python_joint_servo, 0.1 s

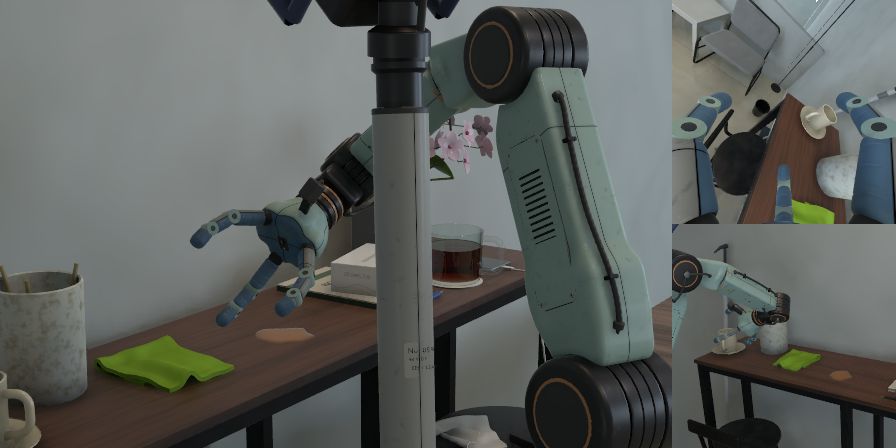R joints -26 11 106 56 87 -46, 242 353 1182, -60 67 -44, 68 72 14, 128, tips 0 -72 147, 62 36 147, -62 36 147. Torso joints 269. Camera -1041 400 1539, 97 -12 -22, -13 -99 -1
arm.servo_j([-0.445, 0.190, 1.852, 0.984, 1.510, -0.803])
arm.gripper.move(0.128)
arm.move_thumb(0.000, -0.072, 0.147)
arm.move_index(0.062, 0.036, 0.147)
arm.move_middle(-0.062, 0.036, 0.147)
torso.move(0.269)

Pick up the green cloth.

arm.servo_j([-0.464, 0.211, 1.764, 0.936, 1.426, -0.684])
arm.gripper.move(0.113)
arm.move_thumb(0.000, -0.065, 0.146)
arm.move_index(0.053, 0.031, 0.146)
arm.move_middle(-0.053, 0.031, 0.146)
